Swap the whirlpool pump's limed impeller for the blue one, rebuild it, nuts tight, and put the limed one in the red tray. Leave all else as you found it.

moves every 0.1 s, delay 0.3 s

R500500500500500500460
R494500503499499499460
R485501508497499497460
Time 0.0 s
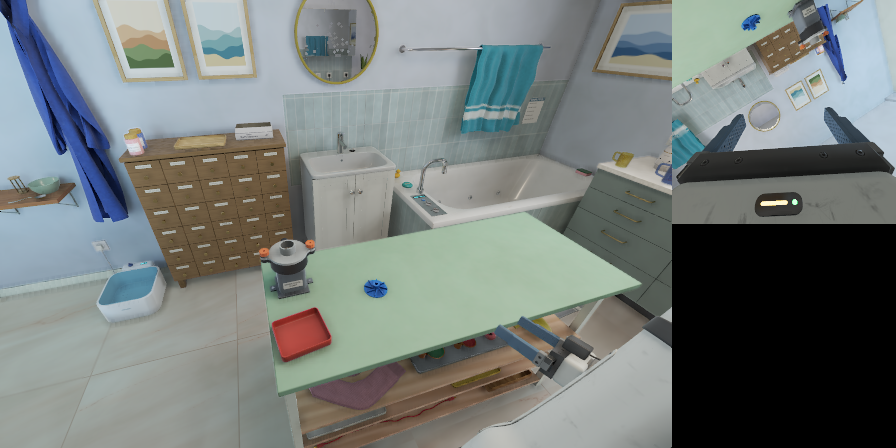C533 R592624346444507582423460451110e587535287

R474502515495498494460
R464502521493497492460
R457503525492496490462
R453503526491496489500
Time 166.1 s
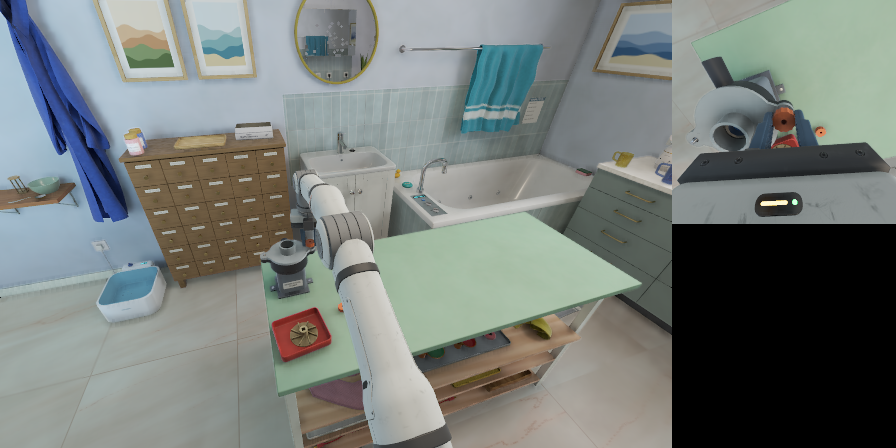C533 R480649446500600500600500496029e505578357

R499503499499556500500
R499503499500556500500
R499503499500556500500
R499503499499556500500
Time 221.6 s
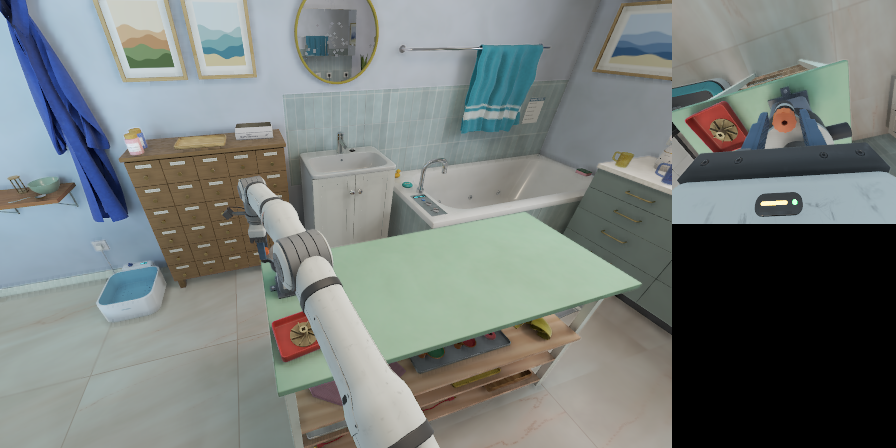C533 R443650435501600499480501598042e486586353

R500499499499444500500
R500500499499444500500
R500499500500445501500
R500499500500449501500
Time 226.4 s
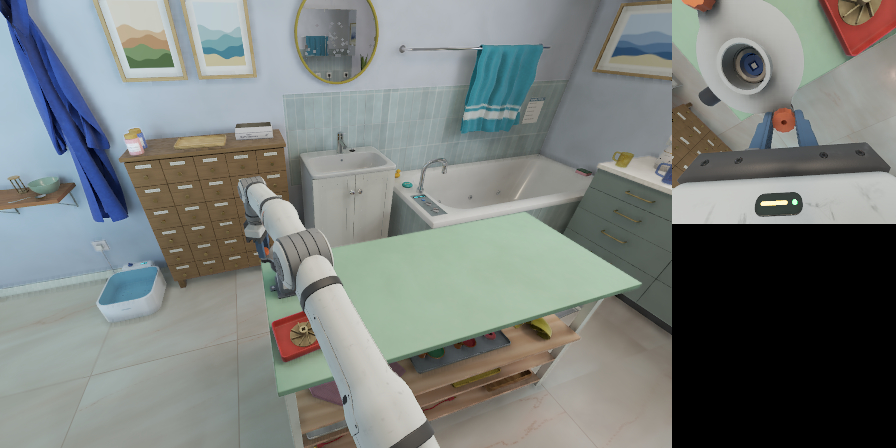C533 R443650435501600500474500403029e486585352

R500500500499511500500
hold
hold
R500500500500500500513
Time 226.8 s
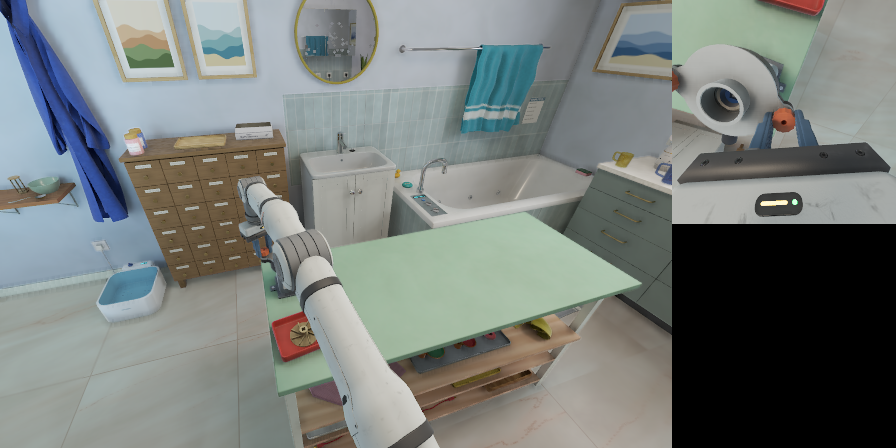C533 R443650435501600500425501434029e486585353

hold
hold
hold
R500499499500496500500
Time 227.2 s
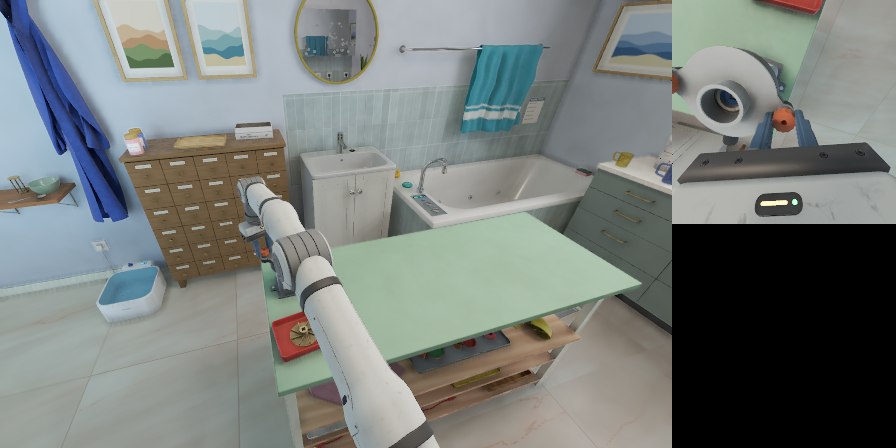C533 R443650435501600500424501435030e485585352

R500499499499476500500
R500499500499456501500
R500500500500447501500
R500499500500445500500
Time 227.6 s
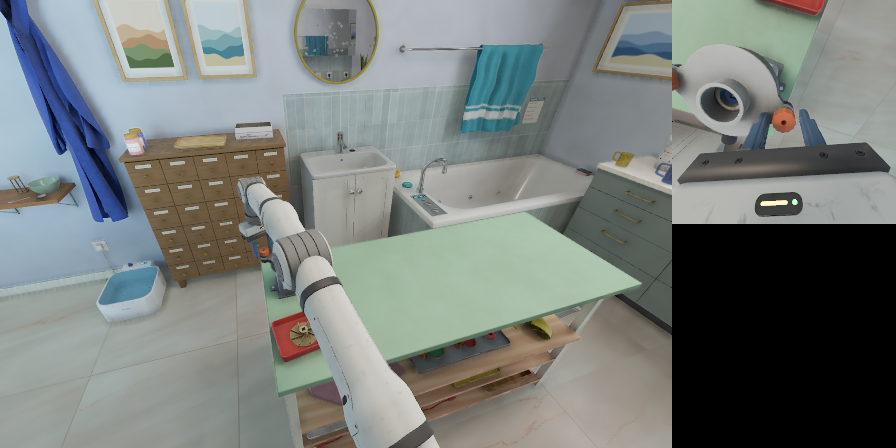C533 R443650435501600500429501430042e485585352

R500499499500444500500
R500501500500445500500
R500499500500445500500
R500499499499445500500
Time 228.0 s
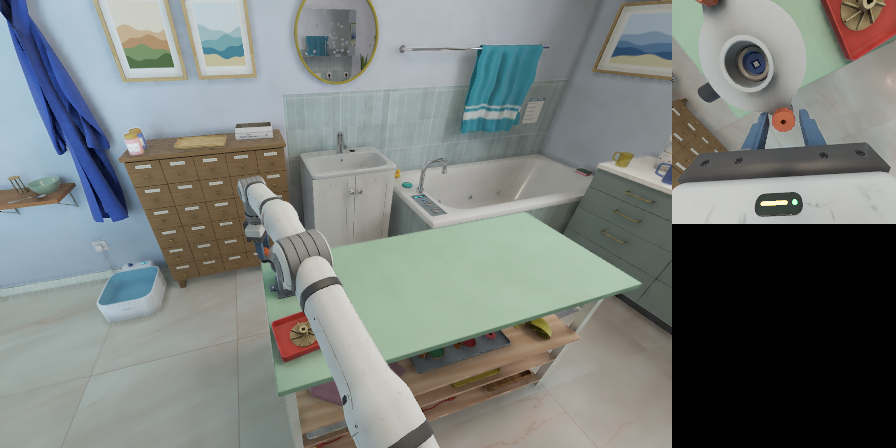C533 R443650435501600500511499401042e486585353

R500500500499445500500
R500500500499445500500
R500500500500444500500
R500500500500444501500
